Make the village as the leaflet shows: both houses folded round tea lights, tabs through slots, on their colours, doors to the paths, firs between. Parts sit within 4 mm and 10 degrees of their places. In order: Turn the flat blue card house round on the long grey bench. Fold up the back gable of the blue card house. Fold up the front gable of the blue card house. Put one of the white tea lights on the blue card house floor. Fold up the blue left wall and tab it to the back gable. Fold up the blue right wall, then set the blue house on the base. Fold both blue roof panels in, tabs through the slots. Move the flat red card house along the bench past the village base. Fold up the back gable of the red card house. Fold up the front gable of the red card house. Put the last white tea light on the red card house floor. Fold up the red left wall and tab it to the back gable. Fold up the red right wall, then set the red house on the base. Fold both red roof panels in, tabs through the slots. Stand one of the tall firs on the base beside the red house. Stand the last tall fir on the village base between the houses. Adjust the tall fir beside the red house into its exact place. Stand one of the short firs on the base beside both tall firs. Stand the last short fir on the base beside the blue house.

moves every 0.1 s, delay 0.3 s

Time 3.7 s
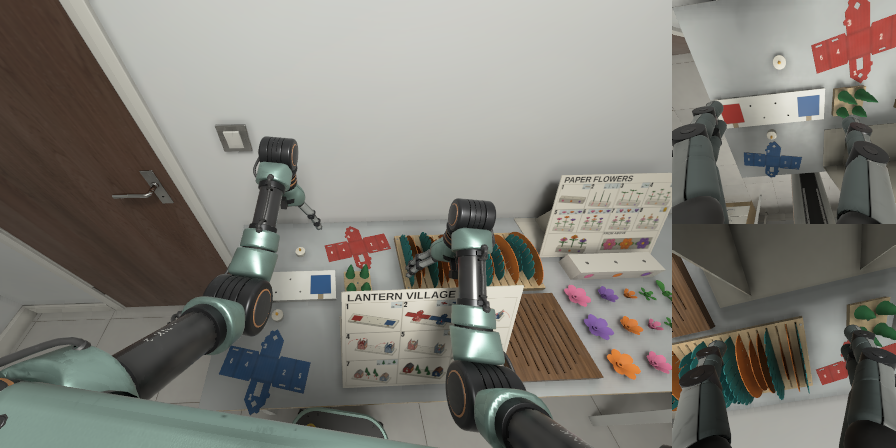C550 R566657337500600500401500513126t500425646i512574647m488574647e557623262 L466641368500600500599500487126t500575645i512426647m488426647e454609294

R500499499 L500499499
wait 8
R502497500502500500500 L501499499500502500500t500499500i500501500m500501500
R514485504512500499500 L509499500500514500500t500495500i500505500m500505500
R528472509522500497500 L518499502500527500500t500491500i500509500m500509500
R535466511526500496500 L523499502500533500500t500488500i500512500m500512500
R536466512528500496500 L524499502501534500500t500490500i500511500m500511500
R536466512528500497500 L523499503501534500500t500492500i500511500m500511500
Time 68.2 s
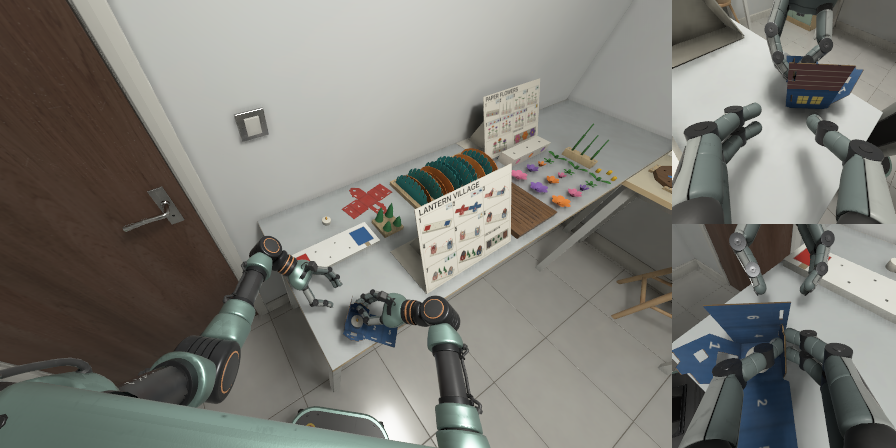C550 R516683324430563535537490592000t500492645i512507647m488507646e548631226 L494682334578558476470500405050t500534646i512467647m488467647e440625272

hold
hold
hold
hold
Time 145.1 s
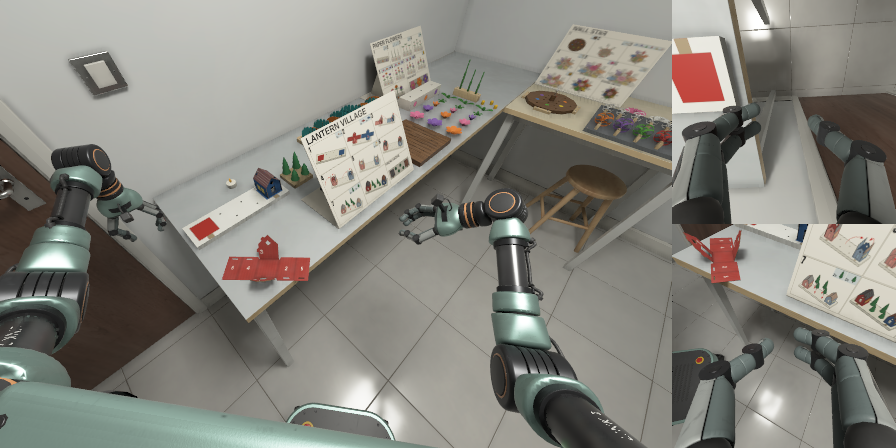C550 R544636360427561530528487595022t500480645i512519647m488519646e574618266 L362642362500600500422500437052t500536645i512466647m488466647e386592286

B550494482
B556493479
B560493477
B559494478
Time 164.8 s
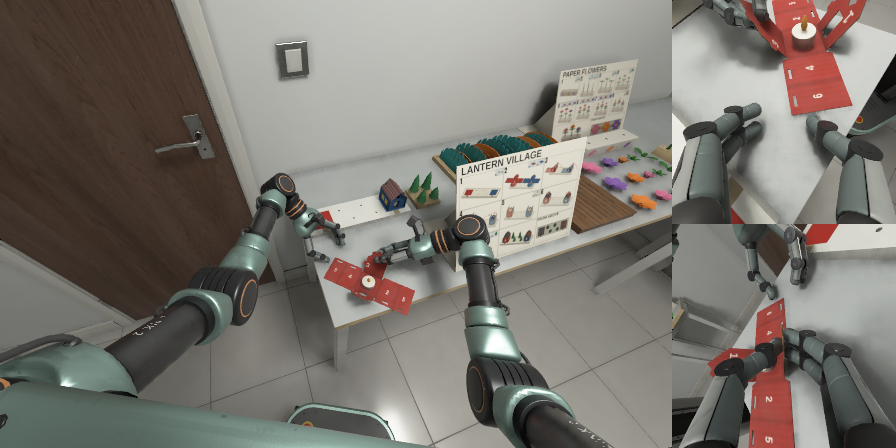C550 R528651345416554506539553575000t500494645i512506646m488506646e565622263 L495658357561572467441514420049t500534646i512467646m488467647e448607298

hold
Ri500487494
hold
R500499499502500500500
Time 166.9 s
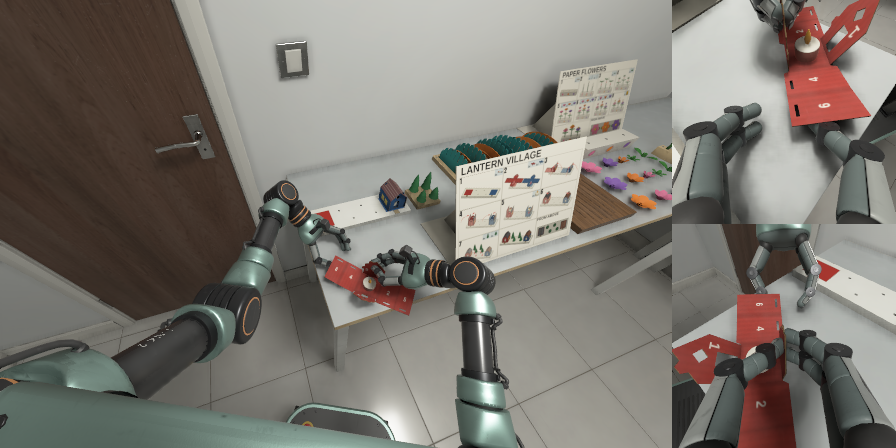C550 R524649337432559543546489588000t500494644i512506646m488505645e553631235 L499658352566569468448511415051t500536646i512467646m488467647e449613292

L520489490493496496500
L522499489494497497500
Ri500486494m500492497 L521505490495497498500
L514505493
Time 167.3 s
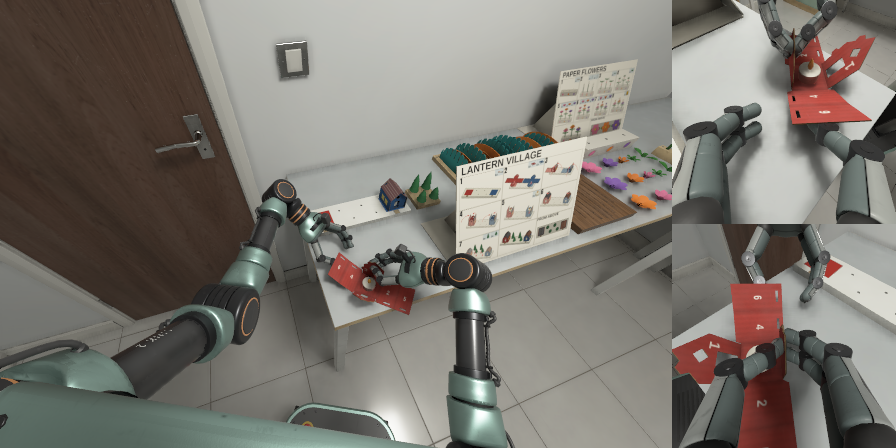C550 R524649337434562543546488588000t500495644i512506646m488505645e551631235 L504652350572561466455504411050t500534645i512467646m488467647e450613291

hold
Lt500500501
hold
R500499500
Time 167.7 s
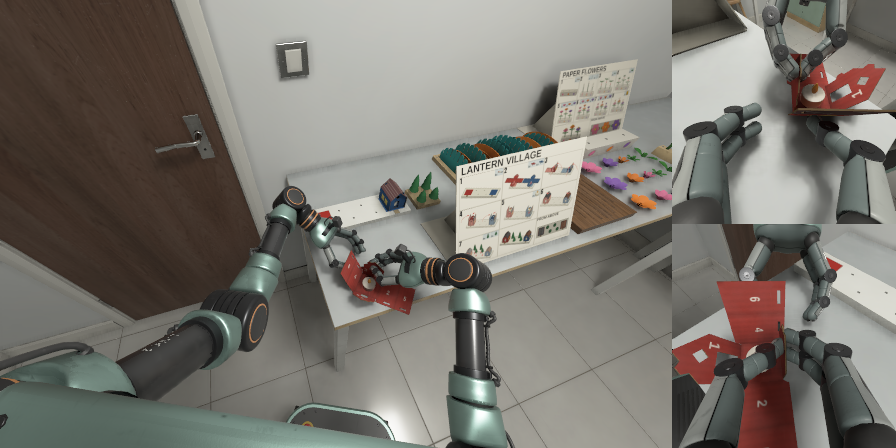C550 R524649337434562543546488588000t500494644i512506646m488505646e551631235 L510654347574557465458499409050t500534645i512467646m488467647e453614289

L499499496500498500500
R500500500 L499499495500496500500
L499499495
hold
hold
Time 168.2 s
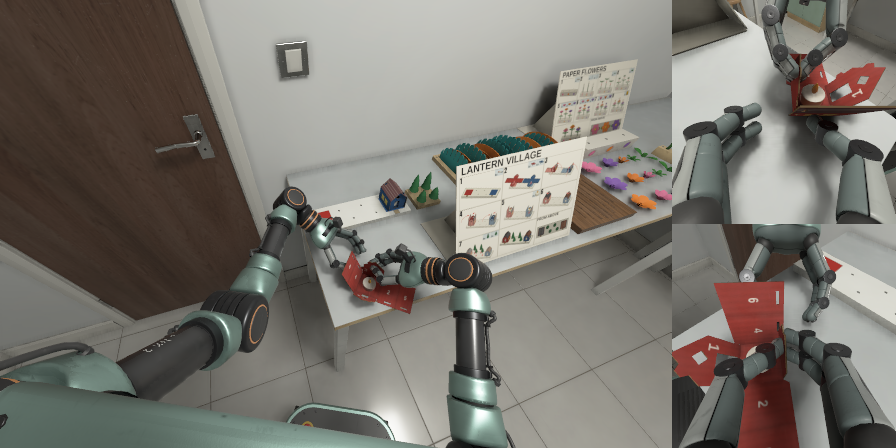C550 R524649337434562543546488588000t500494644i512506646m488505646e551631235 L510654346575557466459499409050t500534646i512467646m488467647e452616287

Lt500500499
hold
hold
L503497497500498500500
L505496496500497500500
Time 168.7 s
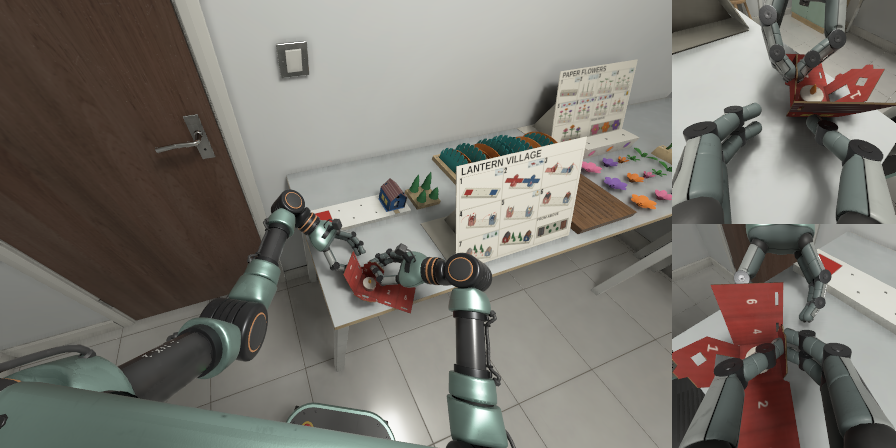C550 R524649337434562543546488588000t500495644i512506646m488505646e551631235 L510654346575557468461499408050t500534646i512467646m488467647e452616286

L506496495
L505497496500498500500
Rt500512494i500486492 L505497497
L504498497
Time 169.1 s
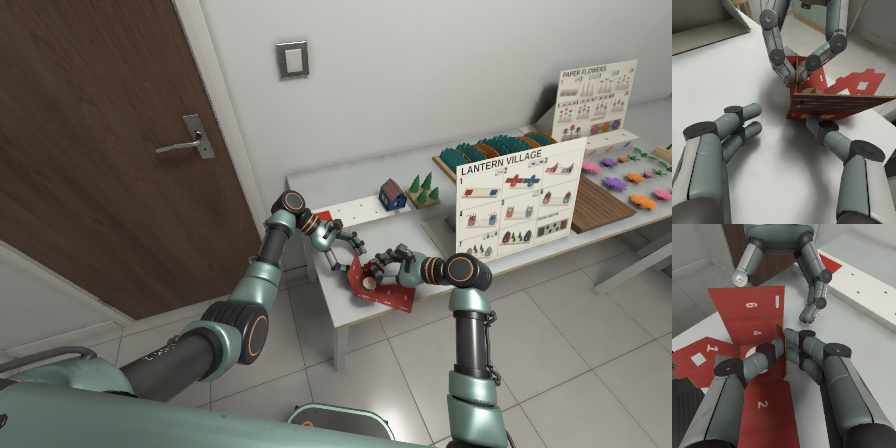C550 R524649337434562543546488588000t500494644i512506646m488505646e551631235 L512653345576557470463499407050t500534645i512467646m488467647e453618284

L503498498t500500501
L500499499
L494499501
L489499503
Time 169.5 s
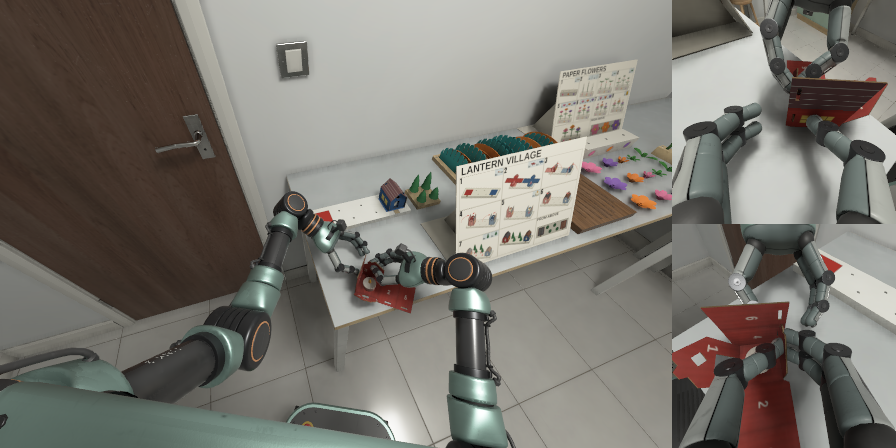C550 R524649337434562543546488588000t500495644i512505646m488505646e551631235 L513652344576557471465499407050t500534645i512467646m488467647e454618283

L491499503
hold
hold
hold
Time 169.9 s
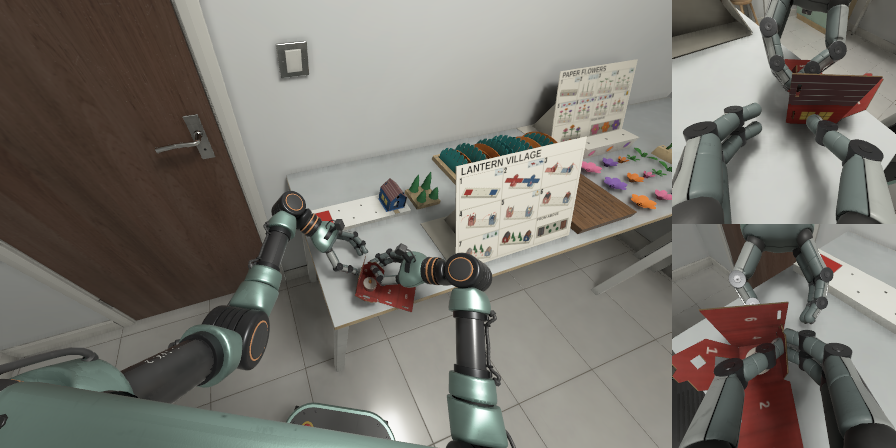C550 R524649337434562543546488588000t500495644i512505646m488506646e551631235 L511652345576557471464499407050t500534646i512467646m488467647e452618284

hold
Rt500508496i500490495m500494497 L492494502
Rt500502499i500497499m500498499 L484489504
Rt500499500i500501500m500501500 L480487506
L481489505
